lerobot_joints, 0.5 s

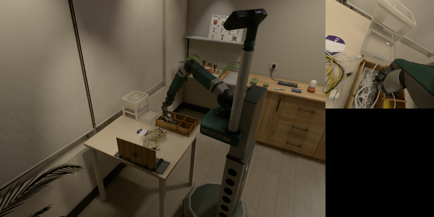R joints 16 62 88 11 6, 609 -134 99, -29 15 -94, 88 -33 -33, 0, tips 15 45 124, 24 50 125, 5 47 126. Torso joints 757. Base. Camera -329 1239 1151, 50 -70 -51, -82 -58 0
{"j1.pos": 15.6, "j2.pos": 62.5, "j3.pos": 88.4, "j4.pos": 11.0, "j5.pos": 6.1, "grip.pos": 0, "thumb_x.pos": 15.4, "thumb_y.pos": 44.5, "thumb_z.pos": 123.7, "index_x.pos": 23.9, "index_y.pos": 49.7, "index_z.pos": 125.4, "middle_x.pos": 5.1, "middle_y.pos": 47.4, "middle_z.pos": 125.7, "t1.pos": 756.6, "forward.pos": 0.0, "left.pos": 0.0, "turn_left.pos": 0.0}

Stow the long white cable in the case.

{"j1.pos": 13.3, "j2.pos": 68.7, "j3.pos": 91.0, "j4.pos": -11.9, "j5.pos": -11.8, "grip.pos": 0, "thumb_x.pos": 16.8, "thumb_y.pos": 59.1, "thumb_z.pos": 117.8, "index_x.pos": 21.2, "index_y.pos": 41.3, "index_z.pos": 122.0, "middle_x.pos": 4.7, "middle_y.pos": 38.7, "middle_z.pos": 120.8, "t1.pos": 756.5, "forward.pos": 0.1, "left.pos": 0.0, "turn_left.pos": 0.0}
